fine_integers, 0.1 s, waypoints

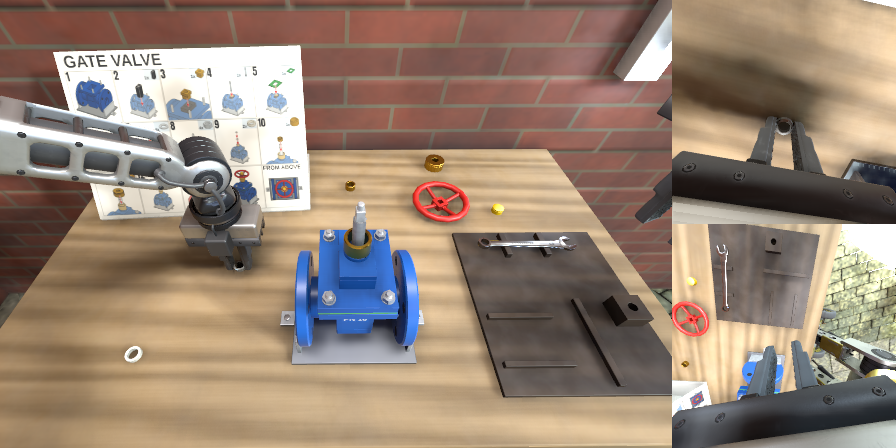R 300 -284 274, 0 0 -100, -94 -35 0, 20. L 442 171 8, 0 0 -100, 1 -100 0, 21. Base. Head 0 49. Camera 118 0 476, 66 0 -75, 0 -100 0
29955,-28412,27379,-25777,17958,-44,1992,44155,17080,786,-31390,-169,71,2076,0,0,0,1,8492

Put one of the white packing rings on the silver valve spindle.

30012,-28392,27418,-25777,17958,-44,1992,43155,16079,5785,-31405,-238,70,1769,-25,8,-1,-64,8479
